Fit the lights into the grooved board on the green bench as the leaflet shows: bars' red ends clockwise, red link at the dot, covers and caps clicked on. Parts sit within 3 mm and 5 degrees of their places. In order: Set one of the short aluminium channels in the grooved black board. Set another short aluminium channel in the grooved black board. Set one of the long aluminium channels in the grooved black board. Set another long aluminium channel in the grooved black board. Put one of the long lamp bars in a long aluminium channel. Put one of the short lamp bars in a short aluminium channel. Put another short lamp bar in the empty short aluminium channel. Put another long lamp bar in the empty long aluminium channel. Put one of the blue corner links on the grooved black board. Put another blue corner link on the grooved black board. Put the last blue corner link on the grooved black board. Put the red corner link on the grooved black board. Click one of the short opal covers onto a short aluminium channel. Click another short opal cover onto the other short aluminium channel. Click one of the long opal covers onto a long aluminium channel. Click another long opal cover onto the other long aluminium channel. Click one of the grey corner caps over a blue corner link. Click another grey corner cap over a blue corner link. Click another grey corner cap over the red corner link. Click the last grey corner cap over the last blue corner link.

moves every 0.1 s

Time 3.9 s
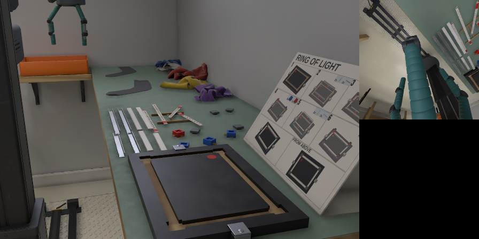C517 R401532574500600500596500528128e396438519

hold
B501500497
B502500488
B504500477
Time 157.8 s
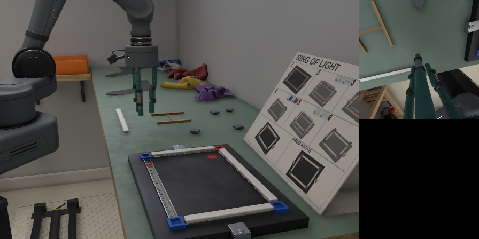C517 R469576514501600500573499432034e425470492

R462500552
R462501552
R464505549
R467511544
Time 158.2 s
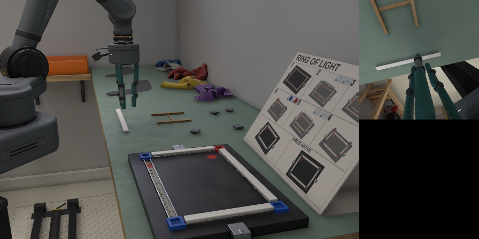C517 R452578535501600499573499432034e416471501

R477519532
R487524519
R495519508
R499510502
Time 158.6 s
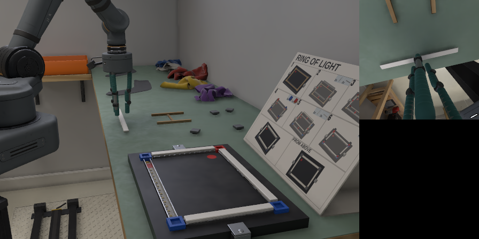C517 R446586542500600499573499432034e415475508

R500504499501501500500
hold
R501500500
hold
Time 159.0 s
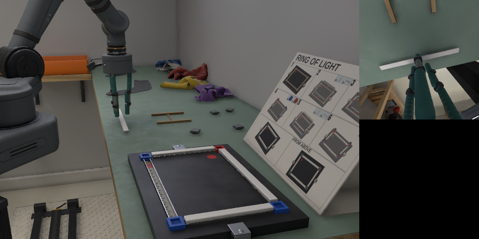C517 R446586542500600500573500431034e415475508

hold
hold
R500506500
R499511500
R499512500
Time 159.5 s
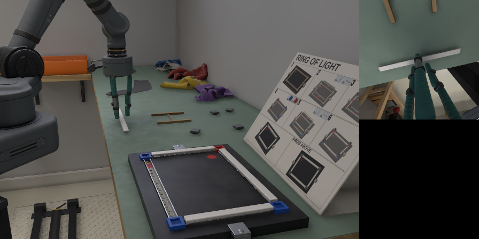C517 R446589542500600500572500431034e416476509

R500509500
R500505500
R500502499
R500501500
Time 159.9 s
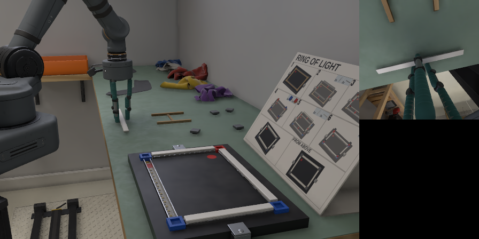C517 R446591542500600500573500431034e417477510

hold
hold
R500500500500500500484
hold
hold
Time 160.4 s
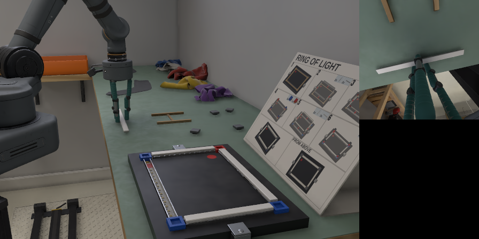C517 R446592542500600500573500431028e417477511

hold
hold
hold
hold
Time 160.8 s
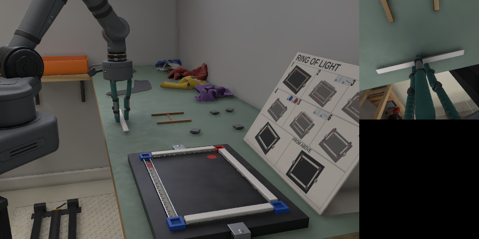C517 R446592542500600500572500431026e417477511

hold
R500489500
R500477499
R502468492
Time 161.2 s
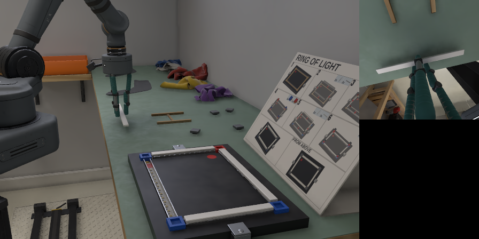C517 R446585542501600500573500431026e415475508

R506466484
R511475470
R516488457499500501500
R519497449
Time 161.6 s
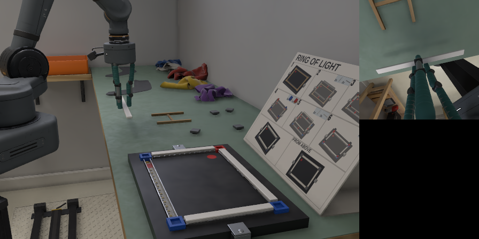C517 R452576527500600501573501431026e413469498

R521500445
R522500443
R523500443
R523500443e511499485
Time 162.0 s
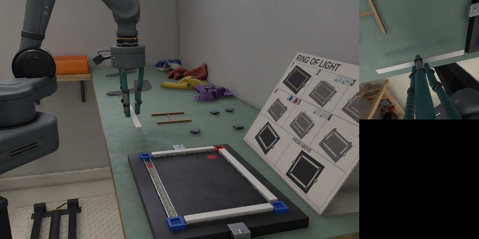C517 R463576503500600501573501431026e417467488

R522501443
R521501443
R522500443
R520500443
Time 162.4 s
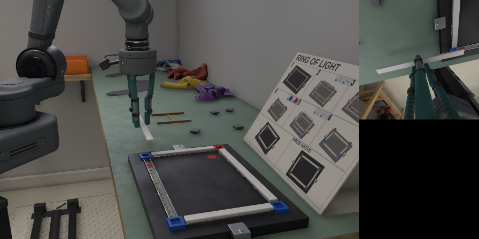C517 R473576479499600501573501431026e424467481

R518500442
R516500442
R515500441
R513500441
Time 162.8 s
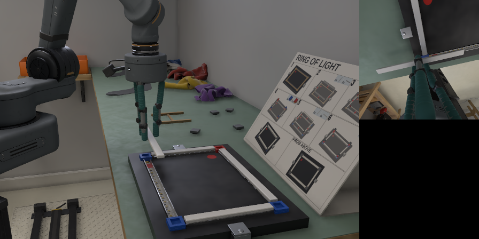C517 R480576454499600501573501431026e434467471

R511500441
R511500441
R510501442499500499500
R509503444
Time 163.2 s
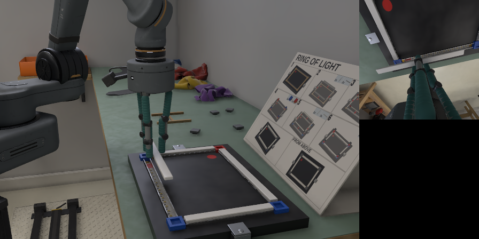C517 R486576428500600501573501431026e445469458

R507506450499500499490
R505511464
R504515478
R502513491
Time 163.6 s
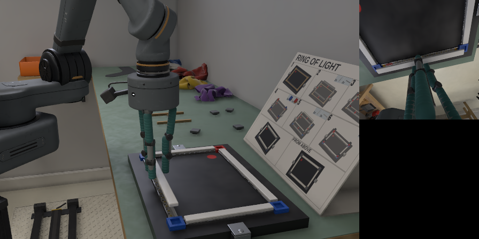C517 R488581414500600501573501431026e452473447

R500508498499500500500
hold
R500501500
hold
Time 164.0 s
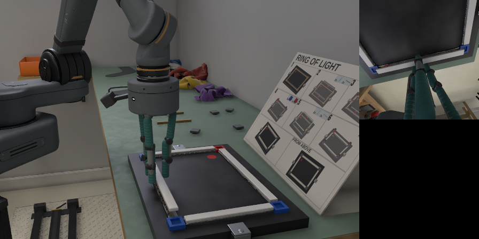C517 R488583414500600500573500432026e453473446

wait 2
R500501501
R500503501
R500505501
R500506500
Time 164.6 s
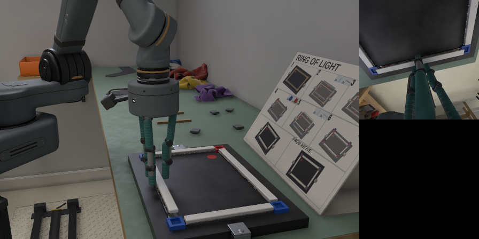C517 R488584415500600500573500432026e453474445

R500506500
R500505501
R500505500
R500506500
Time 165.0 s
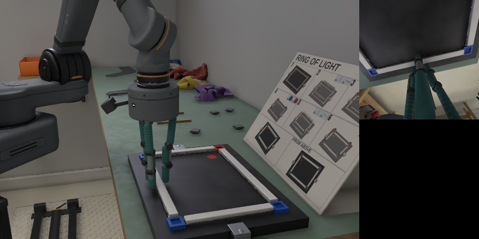C517 R488586415500600501573500432026e454474445

R500507500
R500508500
hold
hold
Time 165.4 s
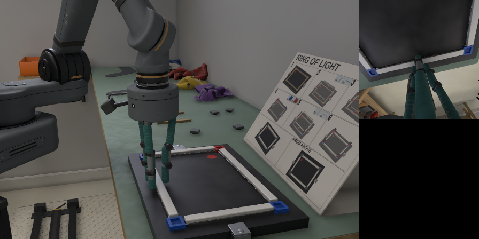C517 R488586414501600500573500432026e454475445

hold
R500503500
R500500500500500501510
R500500500500500501508
hold
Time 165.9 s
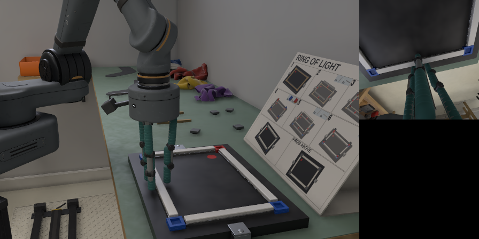C517 R488586414499600501573501432034e454475445

R500499500
hold
hold
hold
R500490500
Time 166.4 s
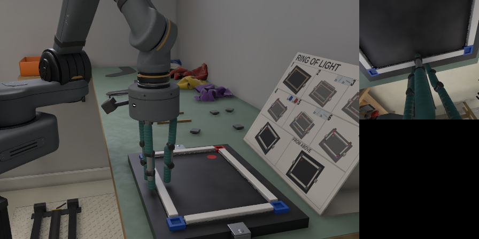C517 R488586414499600500573501432034e454475445

R501479502500500500509
R502477508
R504482517500499500500
R509489533500498500500
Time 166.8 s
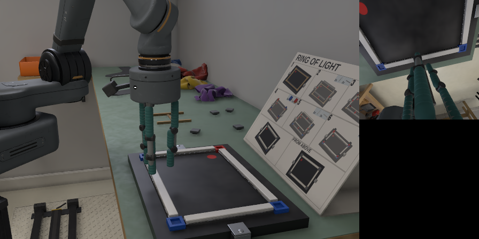C517 R489577418500600500573500432043e450471450

R513495547500497500500
R516499556500497500500
R517500560501497500500
R517500561501497500500
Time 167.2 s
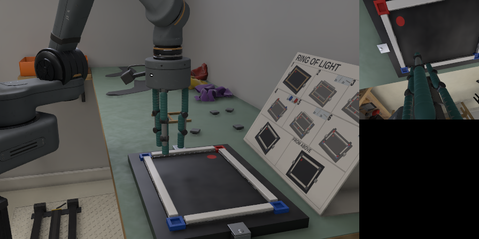C517 R495576441500600500576500435043e449471462

R517500561501496500500
R517500562501496500500
R518500562501497499500
R518500561501497499500
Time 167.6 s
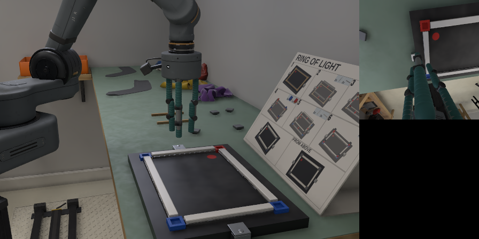C517 R501576468499600500579500439043e451473473

R517500561501496499500
R517501561501496499500
R517501560501497500500
R517505557501497500500e514518528
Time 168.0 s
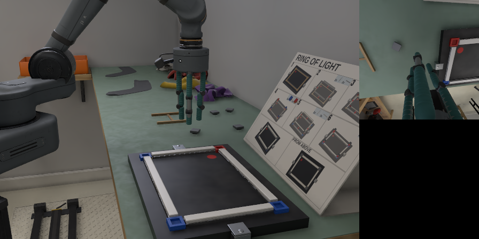C517 R507576492499600499582500443043e456477486

R516511551501497499500
R511519537501497499500
R508523522
R505518509
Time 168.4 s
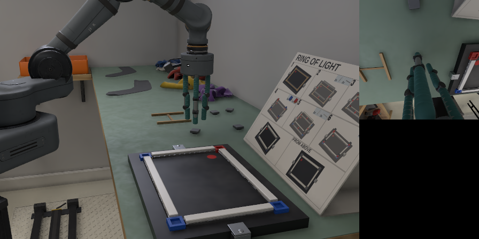C517 R512583513499600499585500447043e462486496

R502510502
hold
hold
R501501499
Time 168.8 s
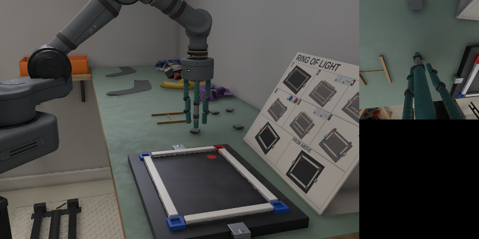C517 R512586513500600500585500447043e462487496

hold
hold
hold
R499505500
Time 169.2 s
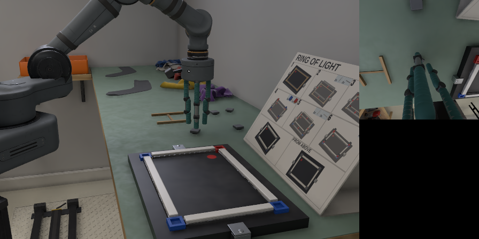C517 R513586513500600500585500447043e462487496

R499510500
R500511500
R500509500
R500506499
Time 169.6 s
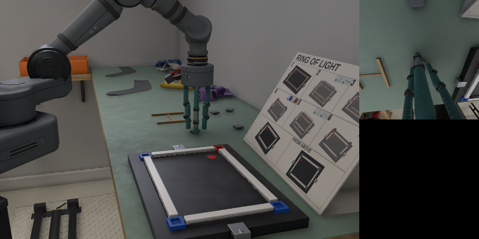C517 R512590513500600500585500447043e463488496

hold
hold
R500500500500500499480
hold
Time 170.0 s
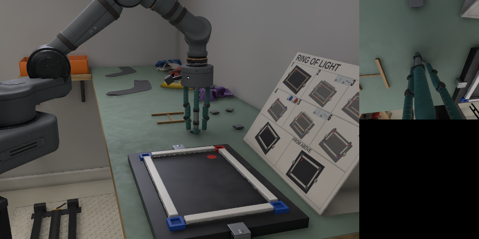C517 R512591513501600500585500447041e463488496

hold
hold
hold
hold
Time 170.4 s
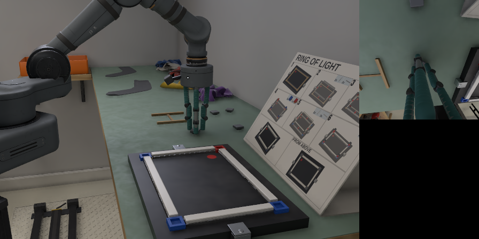C517 R512591513501600500585500447032e463488496

hold
hold
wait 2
R500490500
R499478499500501501500
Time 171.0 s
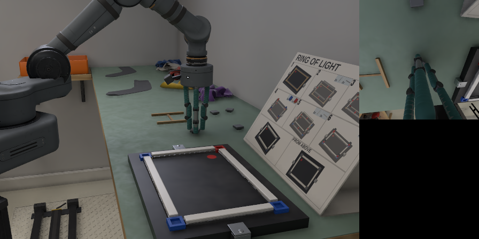C517 R512589513501600500585500447032e462488496

R496469493500503501500
R492467485500507501500
R484476472501513501500
R477489459501518502500
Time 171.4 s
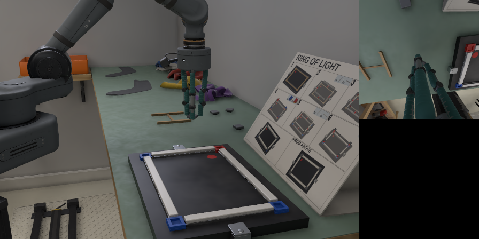C517 R509577506500600501578500437032e456480491

R473496451500522503500
R471499448500524504500
R470501447500524504500
R470501447499524503500
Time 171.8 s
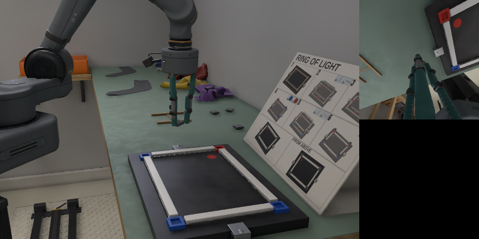C517 R497576484497600503552504415032e447473480

R470500447499524503500
R470500446499524504500
R471503448499523504500
R475506454499521504500
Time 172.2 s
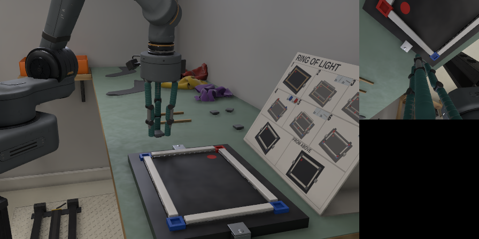C517 R486576463495600504522505403032e441470471

R481510467498515503500
R488513479498509502500
R495512490499505501500
R499508497
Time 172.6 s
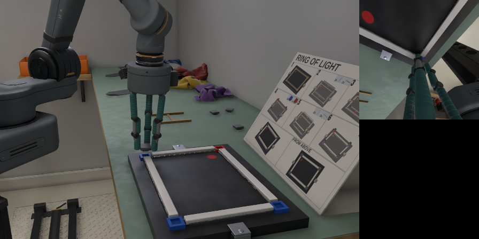C517 R479581450493600505502505400032e442470466

hold
hold
hold
R500501500
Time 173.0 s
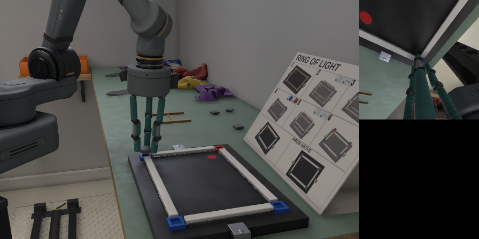C517 R479582450493600504502505400032e443470466

R501504499499499501500
R501506499
R500505500
R500503500
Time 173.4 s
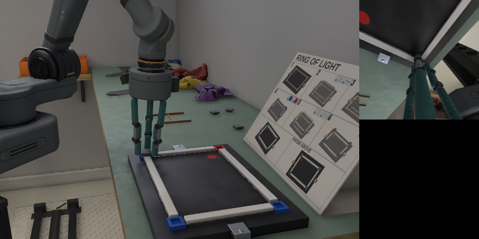C517 R479584450492600504502504400032e445471465

R501501499500500499500
R502501499
R501501500499500498500
R499501500498500496500
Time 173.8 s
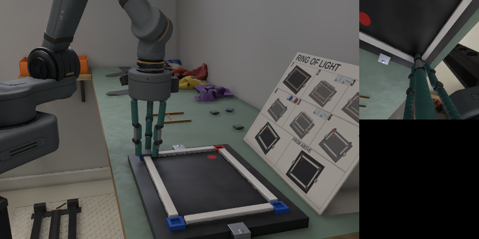C517 R480584450494600503502503400032e444471465

R499501501497500495500
R499502501497500496500
R500502500498500497500
hold
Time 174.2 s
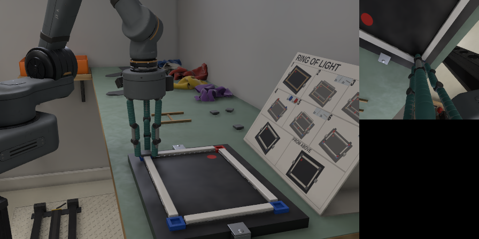C517 R479584450500600499503499400032e440470467

hold
R500504500
R500505500
R500505500
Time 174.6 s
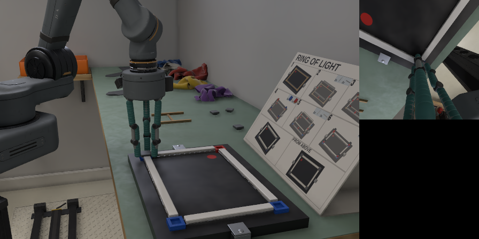C517 R479585450500600499503499400032e440470467

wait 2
R500502500
R500500500500500500510
R500500500500500500507
hold
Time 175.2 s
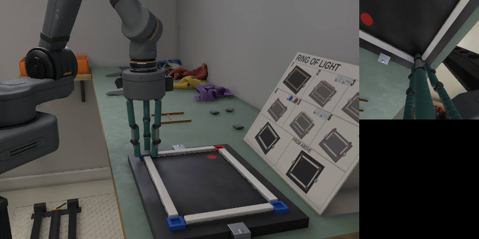C517 R479585450501600499503499400036e440470468

hold
hold
hold
R500489500
R501479501500500500516
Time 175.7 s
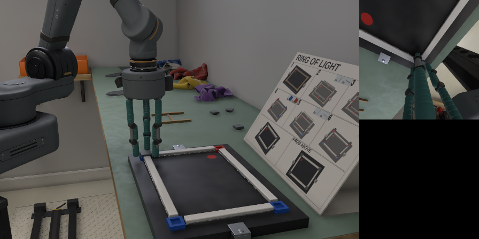C517 R479584450500600500503500400039e438470468

R506480506
R513486513500499499500
R525492523499499498500
R535496534498498497500
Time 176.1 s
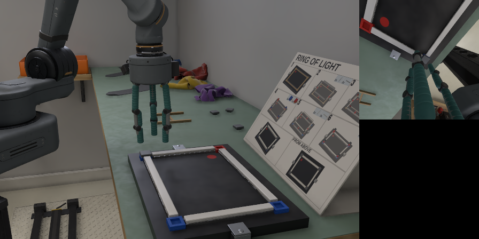C517 R483576454502600499503499400055e437469471

R542499541498498496500
R545500544499498495500e518513518
R546500545499498494500e520516520
R545500545498498494500e522514520
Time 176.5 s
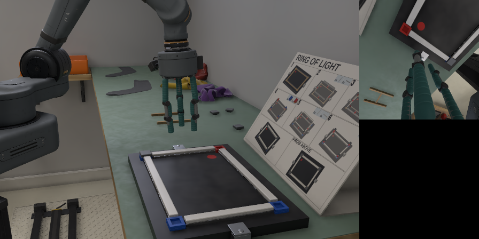C517 R504576475508600495506495400055e446474479

R547501545498497494500
R548501544499497494500
R547500545499498493500
R547500545499498493500
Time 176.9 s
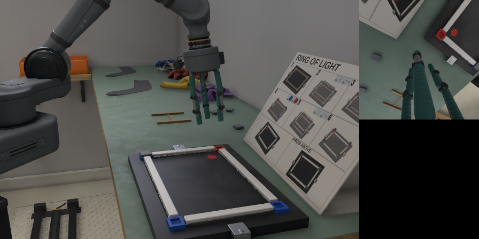C517 R521576492514599493509491401055e458482489

R547500546499497494500
R548501544498497494500
R545505541498498494500
R540510538499498494500
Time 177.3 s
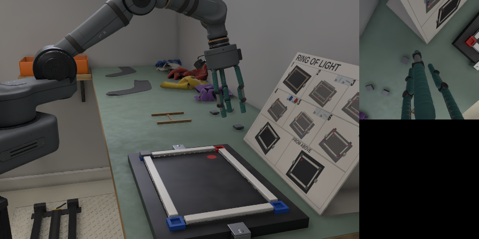C517 R540576512522597490511487401055e472495500

R530517527500498495500
R520521517
R510516507500499498500
R504509502
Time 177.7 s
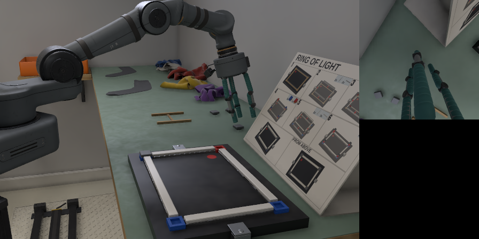C517 R551584523526596489512485402055e479507505

R501504500
hold
hold
hold
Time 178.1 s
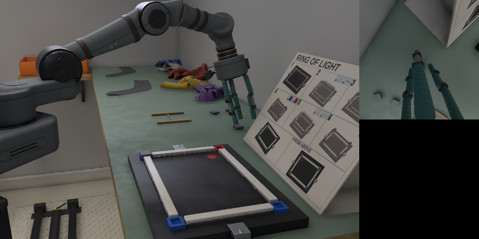C517 R551585523527596489512485402055e479507505

hold
R500505500
R499510499
R499511500
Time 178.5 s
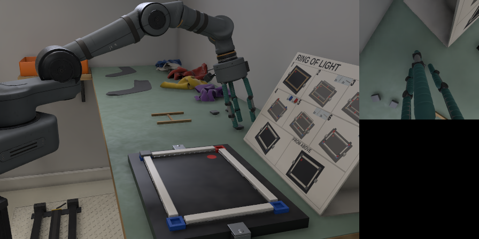C517 R551588523527596489513485402055e479508505

R500509500
R500506499
R500503500
hold
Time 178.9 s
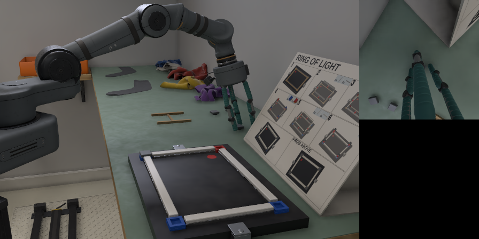C517 R551590523527596489513485402055e479509505

hold
hold
R500500500500500500485
hold
R500500500
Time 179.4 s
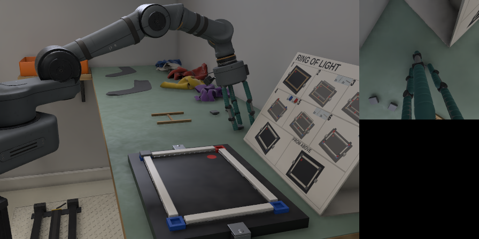C517 R551590523527596489513485402052e479509505

hold
hold
hold
R500500500500500500492
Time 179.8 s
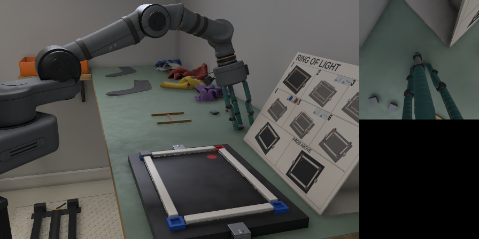C517 R551590523527596489513485402046e479509505

hold
hold
hold
hold
R500489500
